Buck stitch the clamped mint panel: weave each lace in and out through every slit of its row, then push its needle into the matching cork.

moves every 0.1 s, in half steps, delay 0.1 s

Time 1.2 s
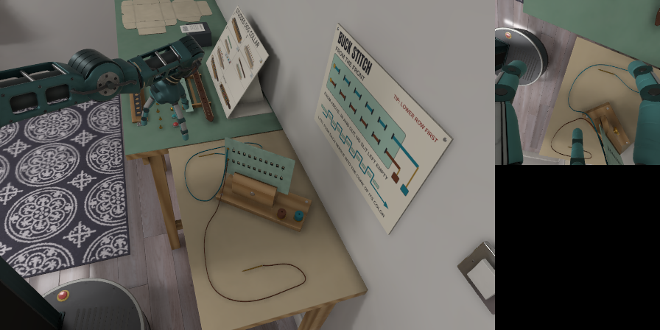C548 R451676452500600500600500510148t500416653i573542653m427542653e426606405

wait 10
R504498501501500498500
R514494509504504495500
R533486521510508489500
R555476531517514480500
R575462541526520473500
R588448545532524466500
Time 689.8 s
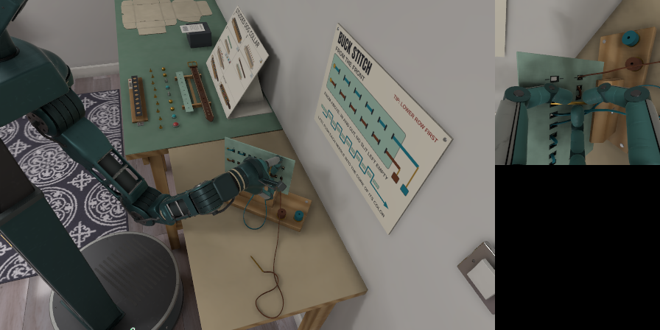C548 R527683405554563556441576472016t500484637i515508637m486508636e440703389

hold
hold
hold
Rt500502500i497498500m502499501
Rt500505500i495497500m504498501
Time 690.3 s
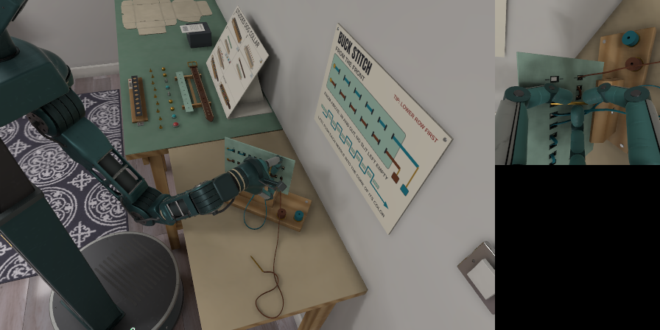C548 R527683404554563556441576472016t500484637i515508637m486508636e440703389

Rm504498500
Rt500505500i495497500m505497500
Rt500505500i495497500m505497500
Rt500505500i495497499m500500499
Rt500505500i494497499
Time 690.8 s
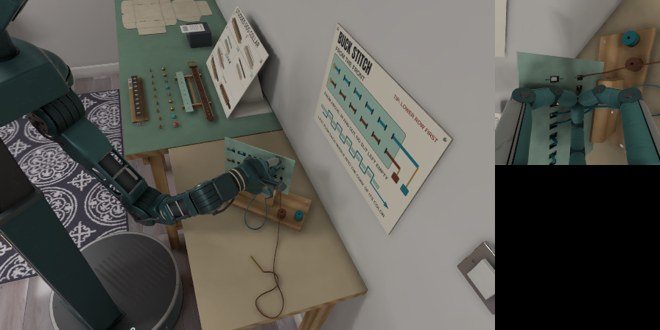C548 R527683404554563556442576472004t500490637i509505638m490506638e440703389

Rt500506499i494496498m500500498
Rt500506499i494497498
Rt500506499i493496498
Rt500505496i492496494m506497497
Rt500506495i492495493
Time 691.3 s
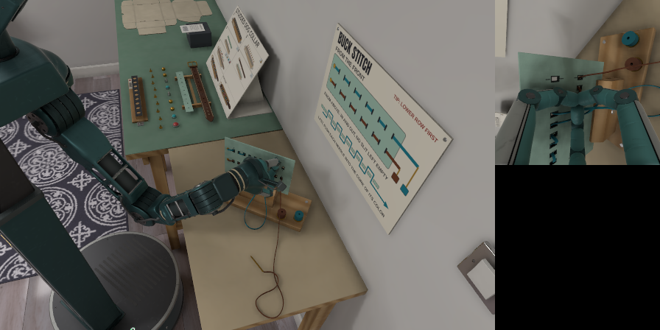C548 R527683404554562556442576472001t500494639i507504640m489506637e440703389

R500504500i491495492m507496496
R497508494t500507495i490494492m507496495
R496512485m508495495
R494514481500502500500t500508494i489494491m509495494
R494510483t500509494i488493490m509495493
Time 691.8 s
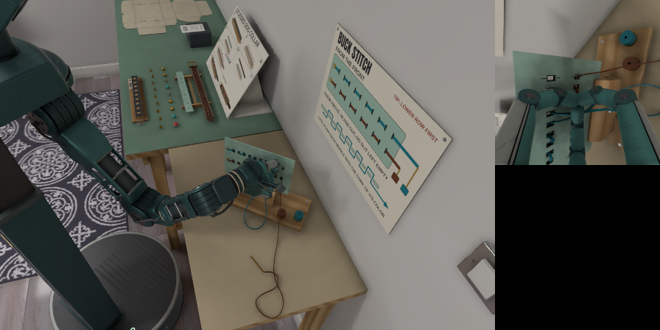C548 R526684403554563556441576472000t500494638i506504639m490506637e439703389

R497506492t500509493m510494492
R498502498i487493489
Rt500510493i486492489m511494491
Rt500510492i486492488m512493490
Rt500511492i485491487
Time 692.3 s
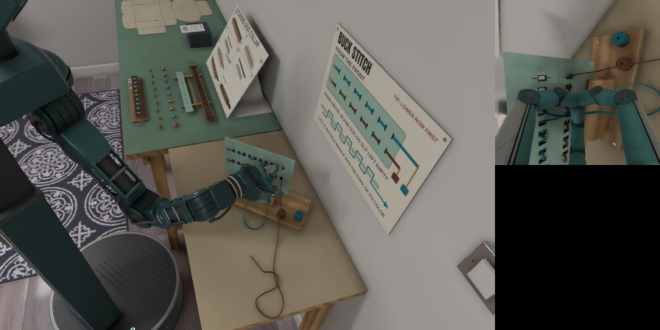C548 R526685401555562556441576472000t500494638i506504639m491505637e438704388

Rt500511491m513493489
hold
hold
R503514492495504506500
R504528480491508513500
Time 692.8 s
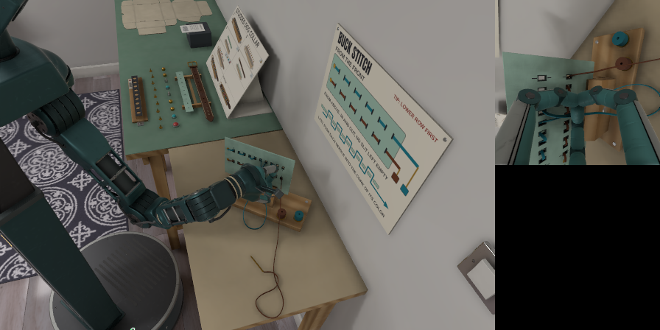C548 R526685401555562556441576472000t500494638i506504638m491505637e438704388

R503544470486512523500
R500554460481516528500
R494566447476522536500
R489570436473528541500
R479568429473532545500
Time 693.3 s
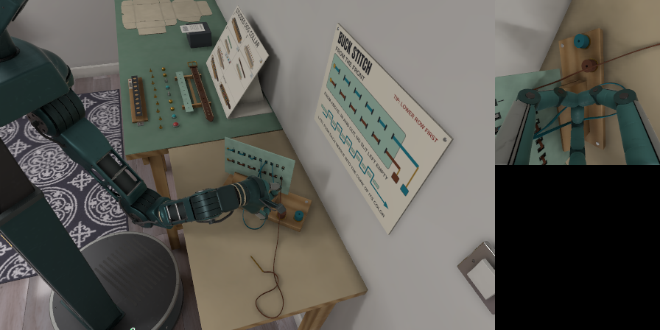C548 R525698391545580539423557471000t500494638i506503638m491505637e440702388

R472560427475534546500t500512491i484491486m514492488
R463552428477534544500t500513490i482490484m515491487
R459542433478534540500t500514489i481489482m517490485
R460530443480532534500t500515488i480489481m517490484
R464520458485526529500
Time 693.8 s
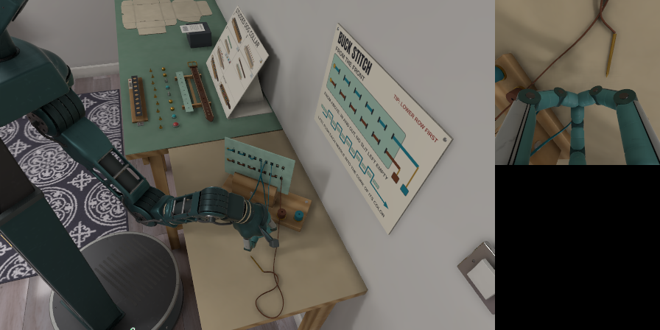C548 R516715371516598510402517491000t500495638i506503638m491505637e443700388

R476514477488520521500
R488510497493512511500t500513489i482490483m515491486
R498512522495506506500t500511492i485491487m513493489
R504514537
R507520531
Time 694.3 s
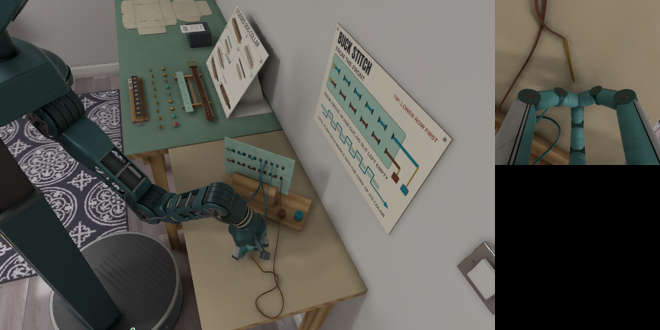C548 R511719367500600500400500506000t500494637i506503638m491505637e444700390

R504522515
R502514502
hold
R498500500
hold
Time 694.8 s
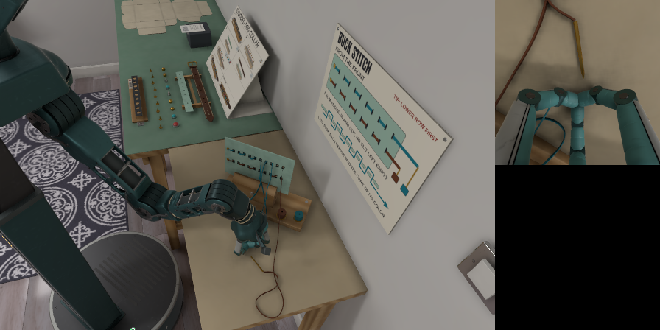C548 R512723371500600500400500506000t500494638i506503638m491505637e443702393

hold
R500500500
hold
hold
hold
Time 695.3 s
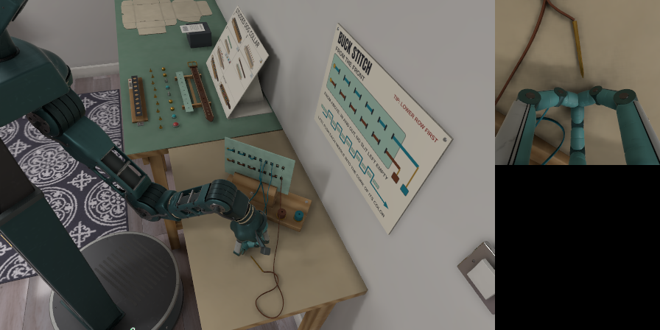C548 R511723371500600500400500506000t500494638i506503638m491505637e443702393

hold
hold
hold
hold
Rt500506494i490494491m509495492
Rt500497497i500500495m501499496
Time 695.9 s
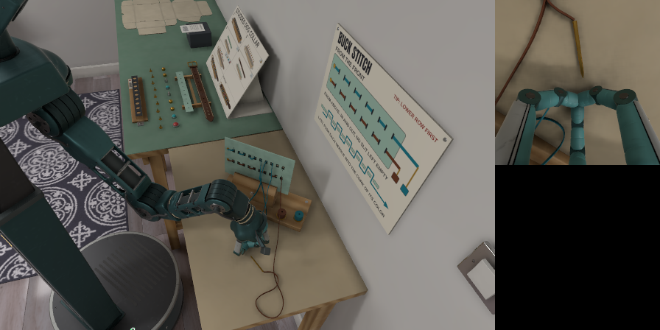C548 R511723371500600500400500506000t500494638i506503638m491505637e443702393

Rt500490499i507504498m496502499
Rt500490500i508505499m495503500
Rm494503502
Rm497502501
Rm499500500
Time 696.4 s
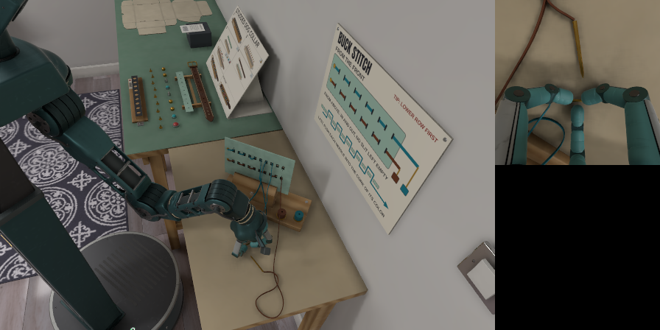C548 R511723371500600500400500506016t500484636i514508636m486508637e443702393

R500498500
R500488500500498500500
R500478502500492500500
R502480502500480500500
R504488504500468500500
R503492506502454500500
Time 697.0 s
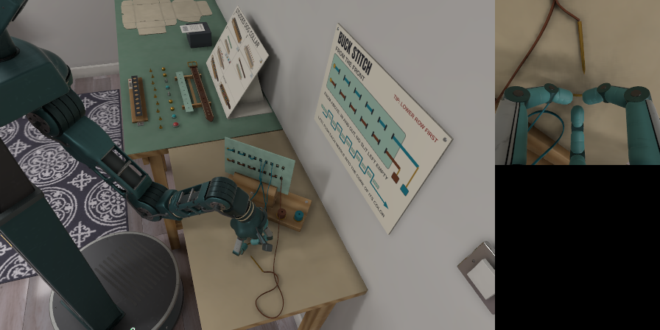C548 R512719371500600500400500499017t500484636i514508636m485508637e444700392

R501492508502444500500
R501490508500440500500
R503488508500438500500
R503490508500438500500
R503490508500442500500
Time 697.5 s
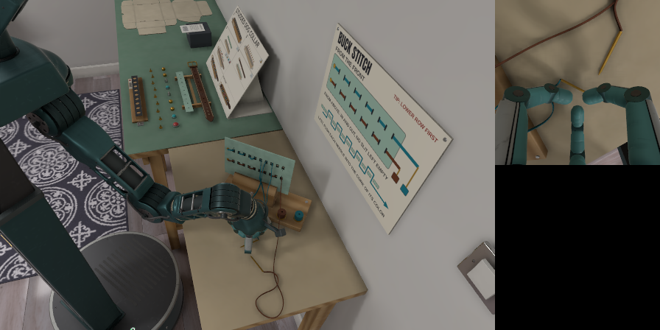C548 R512717373500600500413500451017t500483636i514508636m485508637e447696388

R503490506502450500500
R501492506502460500500
R502494504500470500500
R502498504500480500500
R502498502500490500500
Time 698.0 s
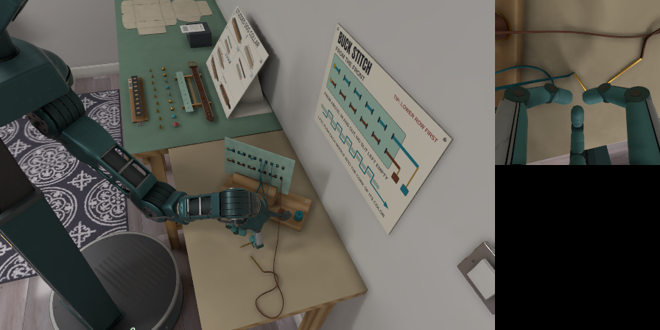C548 R513715375500600500442500419017t500484636i514508636m485508637e451691385

hold
hold
hold
R499514494500504500500
R499530488500506500500
